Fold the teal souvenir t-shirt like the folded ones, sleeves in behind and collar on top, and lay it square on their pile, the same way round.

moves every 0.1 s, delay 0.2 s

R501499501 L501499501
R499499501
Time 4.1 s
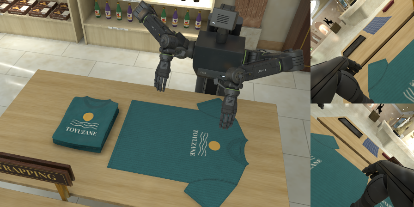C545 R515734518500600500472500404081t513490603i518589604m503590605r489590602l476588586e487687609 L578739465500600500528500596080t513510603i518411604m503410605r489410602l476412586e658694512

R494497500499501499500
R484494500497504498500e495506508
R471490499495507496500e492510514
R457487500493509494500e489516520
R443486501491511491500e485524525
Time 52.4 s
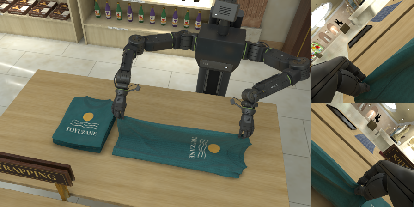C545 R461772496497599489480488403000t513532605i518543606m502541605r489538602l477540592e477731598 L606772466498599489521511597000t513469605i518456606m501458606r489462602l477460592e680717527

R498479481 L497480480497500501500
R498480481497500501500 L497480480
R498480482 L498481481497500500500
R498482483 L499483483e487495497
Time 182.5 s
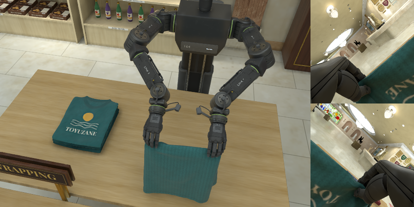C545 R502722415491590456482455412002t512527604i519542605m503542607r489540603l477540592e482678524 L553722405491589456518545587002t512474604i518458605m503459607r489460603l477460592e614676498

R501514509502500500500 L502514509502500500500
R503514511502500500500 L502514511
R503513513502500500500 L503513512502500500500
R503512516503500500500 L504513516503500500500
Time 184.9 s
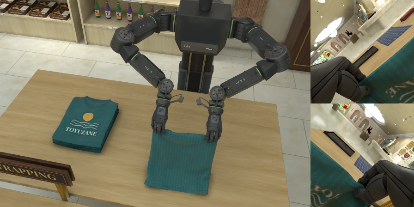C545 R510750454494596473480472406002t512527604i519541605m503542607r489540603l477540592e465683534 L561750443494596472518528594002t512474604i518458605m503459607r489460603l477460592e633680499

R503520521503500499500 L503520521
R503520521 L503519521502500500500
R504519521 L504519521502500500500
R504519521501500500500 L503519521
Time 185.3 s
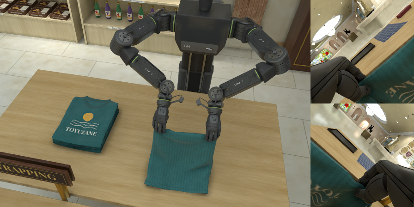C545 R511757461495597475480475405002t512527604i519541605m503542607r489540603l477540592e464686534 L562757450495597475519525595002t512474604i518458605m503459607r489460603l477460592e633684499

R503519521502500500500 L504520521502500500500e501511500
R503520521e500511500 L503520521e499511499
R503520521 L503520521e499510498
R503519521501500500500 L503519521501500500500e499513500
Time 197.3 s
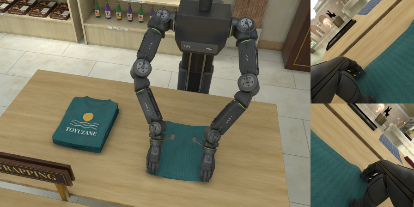C545 R505807447500600500481500402052t513507605i518572605m503572605r489572602l477574592e485722529 L561808437500600500519500598052t513493604i518428605m503428605r490428602l477430593e613723504

R500502502 L501501502
R500502502 Lt500498500i500502500m500501500r500505500l499500499
Lt500492499i500506500m500503500r500506500l499503499
R500501502 Lt501485498i500509499m500504499
Rr501500500 L500501501i500508499m500505499r500504500l500502498
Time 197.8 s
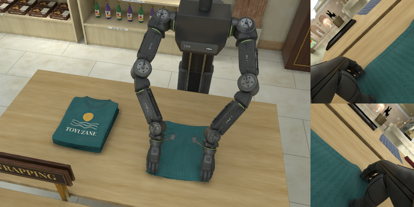C545 R505808447500600500481500402052t513507605i518572605m503572605r489572602l477574592e486722529 L561808437500600500519500598051t513492605i518429605m503428605r490429602l477430593e613723504

R500501501 Lt501491499i500506500m500506500r500506500l500504499
L500501501i500504500m500506500r500507500l500506500
Lt499500500r500507500l500507500
Lm500503500r500506500l500506500
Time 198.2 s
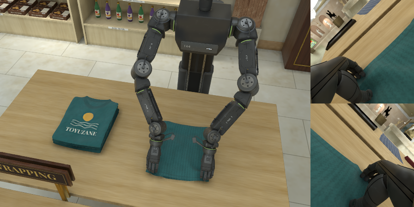C545 R505808448500600500481500402052t513507605i518572605m503572605r490572602l477574592e486723530 L561809437500600500519500598032t513480604i518438605m503434604r490435602l477434592e613724504

Lt500501500m500502500
Lt500502500r500503500
Ll500501500
Lt500502501i500500501l500501500
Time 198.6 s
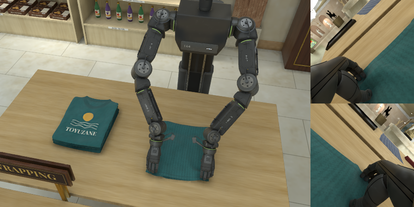C545 R505809447500600500481500402052t513507605i518571605m503572605r490572602l477574592e486723529 L561809437500600500519500598028t513480604i518440605m503439605r490443602l477442592e613724504

Rt500505500i500495500m500495500r500495500l500496500 Lt500494500i500504500m500503500
R501501502 Lt501482496i499511498m500506499
Ri500495500m500495500l500496500 L501501501t503470489i499518495m500510498r500502500l500502500
Rt500504500i500495500m500495500r499495500l500497500 Lt503470486i499517494m500510497r500503500l500503500
R500500501t500504500i500495500m500495500r499495500l500496500 L500501501t502480490i500513496m500509498r500505500l500505500
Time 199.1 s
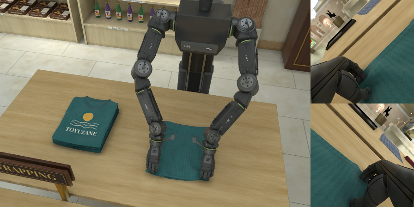C545 R505809448500600500481500402046t512509605i517567605m503568605r490568602l477570592e486723529 L561809438500600500519500598015t513472603i517447604m503443604r490445602l477443592e613724504

R500501501t500505500i500495500m500495500r500495500 L500501502m500507499r500505500l500505500
Ri500495500m500495500r500494500l500496500 L500501502t502482491i500514495m501507499r500504500l500504500
Rt501505500i500495500m500495500r500494500l500496500 L500502502t502481490i499515494m501507498r500504500l500504500
Rt501505500i500495500m500495500r500494500l500496500 Lt502480489i499516494m501508498r500504500l500504500
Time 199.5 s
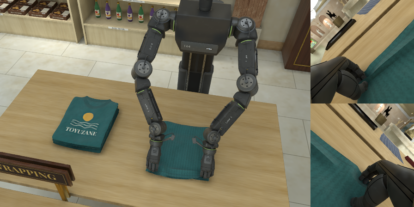C545 R505809448500600500481500402038t512512605i517562605m503562605r489563602l477566592e486723529 L561810437500600500519500598000t514463600i518451604m503450603r490450602l476448592e612724504

R500501501t501505500i500495500m500495500r500494500l500496500 Lt502480489
Rt500506500i500495500m500495500r500494500l500496500 Lt503479488i500517493r500503500l501502500
Rt500506500i500495500m500495500r500494500l500496500 L501502501t503478488i499518493m500508497r500503500l501502500
Rt500507500i500495500m500495500r500494500l500495500 Lt502477488l500502500
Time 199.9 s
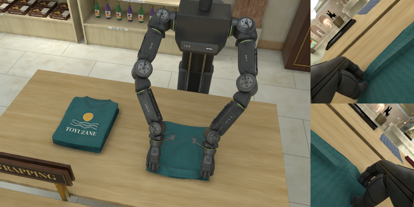C545 R505809448500600500481500402030t512513605i517556605m504556605r489555603l477561592e487723529 L561810437500600500519501598000t514463601i517451604m504452604r490454603l476452592e612724504

R500502501t500507500i500494500m500495500r500494500l500495500 Lt502477487m500508496l500502500
Rt501508500i500494500m500495500r500494499l500494500 Lt501476486m500509496r500502499l500502500
R500501501t501509500i500494500m500495500r500494499l501494500 Lt501475486l500502500
Rt500504499i500494500m500495500r500494500l501494500 Lm500509496
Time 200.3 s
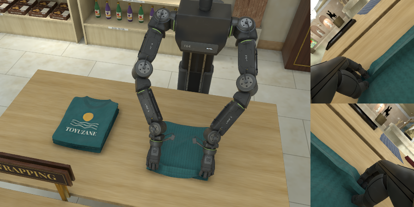C545 R505809448500600500481500402022t512516605i517551606m504550605r489548603l476555592e487723529 L562810437499600499519501598000t516464602i524454604m504452604r490456603l477455592e612725505

Ri500493500m500494500r500495500l500494500 Lr500501500
Ri500493499m500494500r500494500l500494500 Li492516493m500509496r500502500l500501500
Ri500493498m500494500l500494500 L500502502t502474485
Rt500506499i500497499m500498499l500493500 Lm501510496
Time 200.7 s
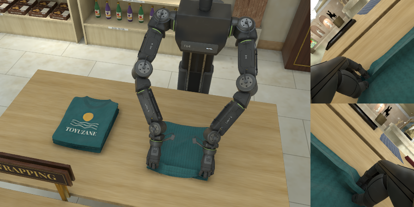C545 R505809448500600500481500402015t512517605i518545606m503544606r489542603l477548592e487723529 L562810437499600500519501598000t516463602i524454604m503453605r490457602l477456592e612725505

Rt502520496i499492497m500497498 Li495518492
Rt503532489i498486493m501493495 Ll500501500
Rt504539483i498482490m501491494 L502502501i496519491r500501500
R501502501m501490495 Li498520490
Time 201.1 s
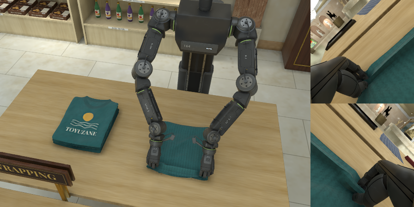C545 R505809448500600500481500402006t512521604i517539605m503541605r489539603l476541592e487723530 L561810437499600499519501598000t513462602i519453605m504454605r490459602l477457592e612725505

R501502501i497481489 L502502501
Rt505534484i497479489m502489495
R501501501t505535483m503489494
Rm503488494
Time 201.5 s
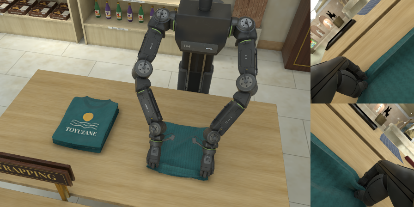C545 R505809448500600500481500402003t512525604i518541605m502541605r489539603l476540592e487723529 L561809437499600500519501598000t513462602i518452606m504454605r490459602l476458592e612724504

hold
R501502501t505535483
hold
Rt505536483
R501501502
hold
Rt505536482
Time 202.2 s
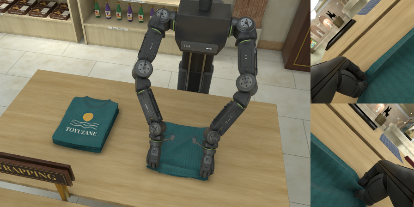C545 R505809447500600500481500402002t512526604i518540605m503541606r489539603l476540592e487723529 L561809437499600500519501598000t513462602i518452606m504454605r490459602l476458592e612724504

R501502501
hold
hold
hold
hold
hold
R501501501
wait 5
R501500502 L502500502
R501499502 L502499502
R500495502 L502495502
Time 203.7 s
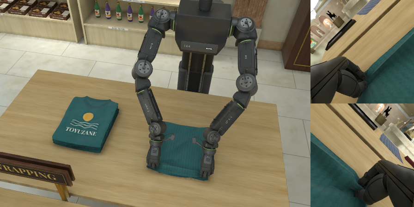C545 R505809447500600500481500402002t512526604i518541605m503541607r489539603l476540592e487723529 L561809437499600500519501598000t513462602i518452606m504454605r490460602l476458592e612724504

R500491503 L502491502
R500486504 L502486503500499499500t504475485
R500482505m502487492 L502482504
R500478505 L502478505
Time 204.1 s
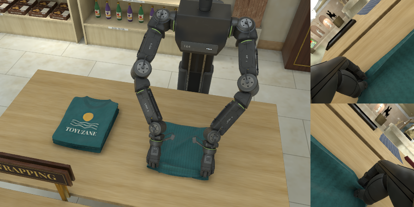C545 R505808448500600500481500402002t512526604i518541605m503541607r489539603l476540592e485722530 L561808437499600500519500598000t513462602i518452606m504454605r490460602l476458592e613724504

R500475506 L502476506
R500474507 L502474507
R501473508 L502473508
R501474510e484483501 L501473509e513482496
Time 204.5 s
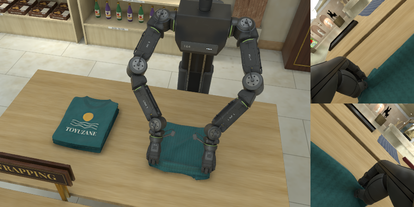C545 R505801449500600500481500402002t512526604i518541605m503541607r489539603l476540592e480718530 L562802438500600500518500598000t513462602i518452606m504454605r490460602l476458592e618720502

R501473511e484482503 L501473510
R502474512e486483502 L502474511
R502474512e486485504 L502474513
R502475512e487486504 L502475513
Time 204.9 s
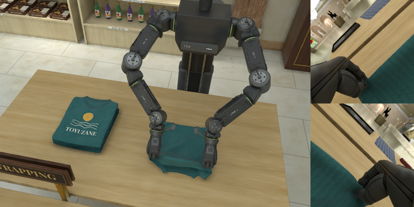C545 R505793451500600500482500402002t512526604i518541605m503541607r489539603l476540592e474713532 L563793441500600499518501598000t513462602i518452606m504454605r490460602l476458592e624714500

R503475513e488486504 L502475513
R502476513e488485504 L502476513
R502477514 L502476513
R502478515 L502478515
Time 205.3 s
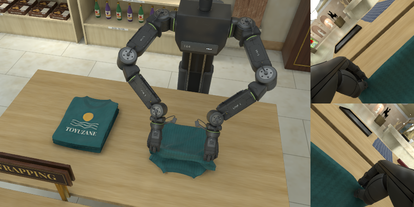C545 R506784455500600500481500402002t512526604i518541605m503541607r489539603l476540592e468707533 L563785445500600499518500598000t513462602i518452606m504454605r490460602l476458592e629708500

R502478515 L502478515
R503478516 L502479516
R503479517 L503479517
R503479518 L503479518
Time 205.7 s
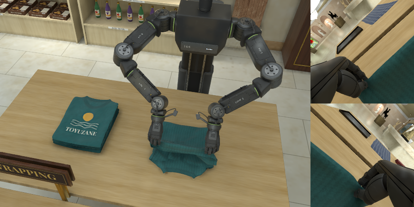C545 R507777459500600500481500402002t512526604i518541605m503541607r489539603l476540592e464703535 L564777449500600499518500598000t513462602i518452606m504454605r490460602l476458592e634705500

R503479519 L503479519
R503480520 L503480519e510487502
R503480520 L503480520
R503481521 L503482521
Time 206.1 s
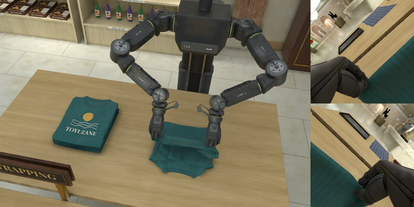C545 R508770465500600500481500402002t512526604i518541605m503541607r489539603l476540592e460699538 L565770455500600499518500598000t513462602i518452606m504454605r490460602l476458592e638701500

R503482521 L503482522
R503484520 L503484521
R503486519 L503486519
R503489516e495491504 L503488516
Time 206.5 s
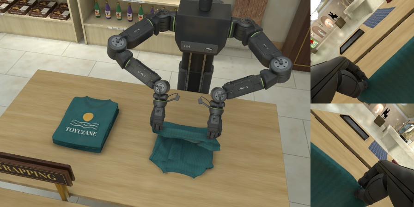C545 R509763472500600500481500402002t512526604i518541605m503541607r489539603l476540592e457696541 L566764461500600499518501598000t513462602i518452606m504454605r490460602l476458592e642697501

R503491513e496492503 L502490513
R502493510 L501493509
R501496507 L501496507
L501498504501500500500
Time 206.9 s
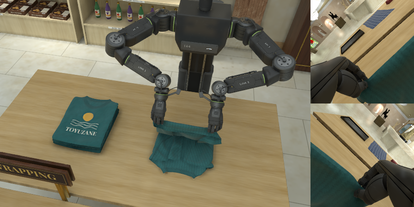C545 R510759477500600500482500402002t512526604i518541605m503541607r489539603l476540592e455694543 L568760467500600499518501598000t513462602i518452606m504454605r490460602l476458592e645696502

hold
hold
L500499501
hold
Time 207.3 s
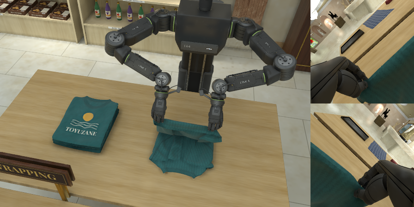C545 R510758478500600500481500402002t512526604i518541605m503541607r489539603l476540592e454693544 L568759468500600500518500598000t513462601i518452606m504454605r490460602l476458592e645695502

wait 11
B497500500
B489500500
B477500500
R501497505 B465500499
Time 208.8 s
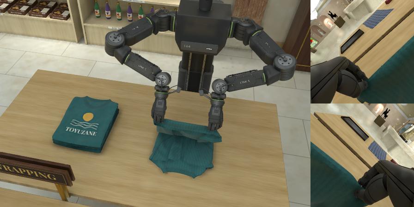C545 R510759478500600500482500402002t512526604i518541605m503541607r489539603l476540592e455693544 L568759468500600501518499598000t513462601i518452606m504454605r490460602l476458592e645695503

B455500499
B447500499
B440500499
B436500499
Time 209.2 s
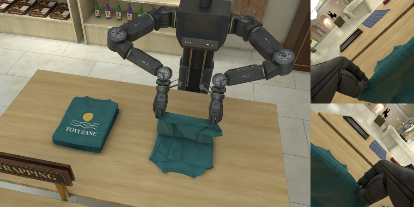C545 R513759492500600500481500402002t512526604i518541605m503541607r489539603l476540592e457693558 L570759482500600501518499598000t513462601i518452606m504454605r490460602l476458592e648695516

B434500499
B435500498
R500499501 B438500498
B444500499
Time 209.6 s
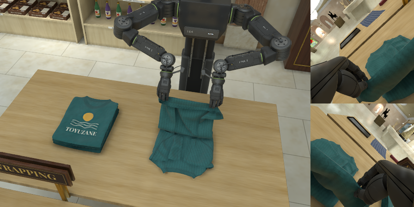C545 R518758519500600500481500402002t512526604i518541605m503541607r489539603l476540592e462693584 L575759508500600500519499598000t513462601i518452606m504454605r490460602l476458592e653695542

B451500500
B460500499
B471500499
B483500500
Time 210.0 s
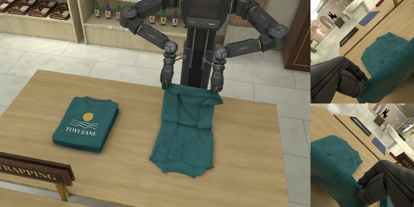C545 R523758544500600500481500402002t512526604i518541605m503541607r489539603l476540592e467693609 L580758533500600500519500598000t513462601i518452606m504454605r490460602l476458592e657695566

hold
hold
hold
hold
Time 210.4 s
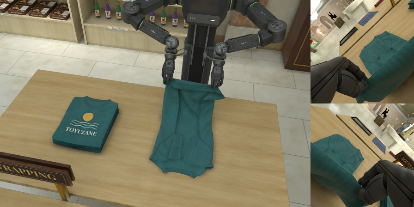C545 R524758552500600500481500402002t512526604i518541605m503541607r489539603l476540592e469693617 L582758541500600500519500598000t513462601i518452606m504454605r490460602l476458592e659695574

hold
hold
hold
hold
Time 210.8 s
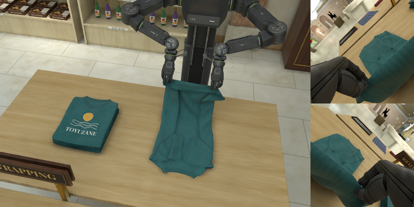C545 R524758551500600500481500402002t512526604i518541605m503541607r489539603l476540592e469693617 L581759540500600501519499598000t513462601i518452606m504454605r490460602l476458592e659695574

hold
hold
hold
hold
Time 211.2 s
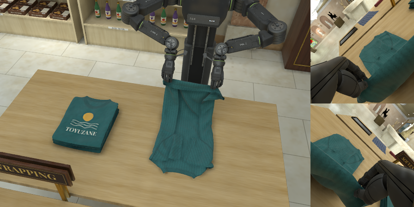C545 R524758551500600500481500402002t512526604i518541605m503541607r489539603l476540592e469693617 L581759540500600501519499598000t513462601i518452606m504454605r490460602l476458592e659695574

hold
hold
hold
hold
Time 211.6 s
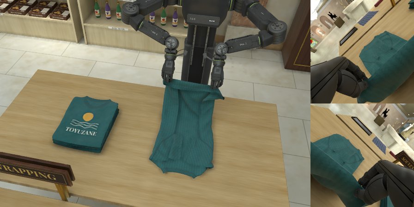C545 R524758552500600500481500402002t512526604i518541605m503541607r489539603l476540592e469693617 L581759541500600500519499598000t513462601i518452606m504454605r490460602l476458592e659695574

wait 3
R500500502 L501500502
R500501503 L501501502
R501503504 L501503504
R501504505 L501504506
R502506507 L501507508
R502509509499500500500 L502509509499500500500
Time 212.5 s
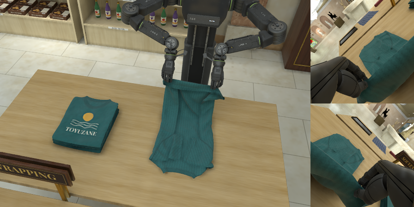C545 R524759552500600500481500402002t512526604i518541605m503541607r489539603l476540592e469694617 L582759541500600500519499598000t513462601i518452606m504454605r490460602l476458592e659695574

R502511510 L503511511
R503513511 L503513512
R503515513 L503515514
R503516514 L503516514499499500500
